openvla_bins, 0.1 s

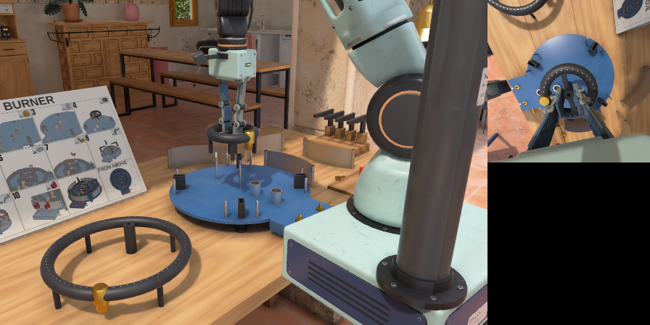R -27 -78 999, -1 94 34, -73 -24 64, 21. Base. Camera 462, 0 -94 -34

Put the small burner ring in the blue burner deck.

129 131 132 128 128 128 0 128 128 128
